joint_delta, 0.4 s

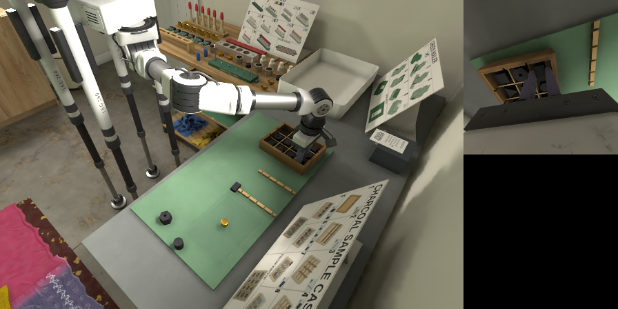R joints 27 98 -102 74 -79 81 55, 848 99 860, 0 0 -100, -17 -99 0, 20. Torso joints 611. Base. Camera 995 -563 1526, -38 58 -72, 82 56 2

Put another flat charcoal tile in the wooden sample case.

R499491493499494491501498 B500500500
